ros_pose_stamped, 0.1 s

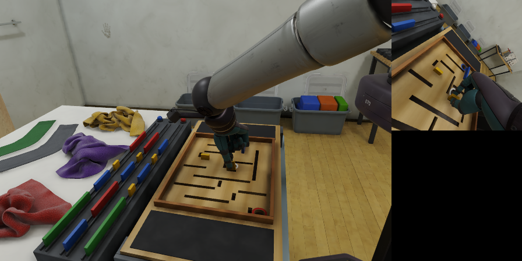R 430 -119 88, -13 14 -98, -39 -92 -8, 0, tips 15 37 124, 16 56 126, 7 44 67, -10 41 60, -21 41 54. Base. Camera 561 451 481, -7 -89 -45, -99 11 -6
pose: {position: {x: 0.4297, y: -0.1194, z: 0.0875}, orientation: {x: -0.976, y: 0.196, z: 0.077, w: 0.057}}
gripper: {position: 0.0000}
thumb: {thumb_x: 0.0154, thumb_y: 0.0373, thumb_z: 0.1242}
index: {index_x: 0.0164, index_y: 0.0561, index_z: 0.1256}
middle: {middle_x: 0.0067, middle_y: 0.0443, middle_z: 0.0670}
ring: {ring_x: -0.0097, ring_y: 0.0412, ring_z: 0.0599}
little: {little_x: -0.0213, little_y: 0.0407, little_z: 0.0545}
base: {forward: 0.0000, left: 0.0000, turn_left: 0.000}

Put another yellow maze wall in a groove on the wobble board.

pose: {position: {x: 0.4301, y: -0.1188, z: 0.0868}, orientation: {x: -0.980, y: 0.196, z: 0.026, w: 0.029}}
thumb: {thumb_x: 0.0161, thumb_y: 0.0439, thumb_z: 0.1227}
index: {index_x: 0.0172, index_y: 0.0509, index_z: 0.1243}
middle: {middle_x: 0.0067, middle_y: 0.0443, middle_z: 0.0668}
ring: {ring_x: -0.0098, ring_y: 0.0413, ring_z: 0.0596}
little: {little_x: -0.0205, little_y: 0.0399, little_z: 0.0552}
base: {forward: -0.0001, left: -0.0001, turn_left: 0.000}
